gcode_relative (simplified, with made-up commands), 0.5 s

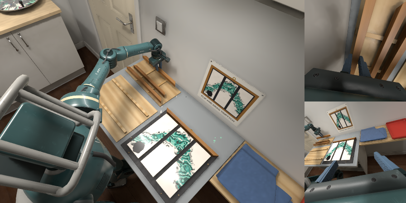R 323 -359 306, 57 67 -48, 71 -69 -12, 110. L 453 660 93, 13 7 -99, -86 -49 -14, 20. Base. Camera 284 -185 958, 8 55 -83, 99 -15 -1

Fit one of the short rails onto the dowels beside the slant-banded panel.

T2 G91 G1 X7.0 Y-76.0 Z7.2 A-0.4 B0.5 C9.5 S0.4
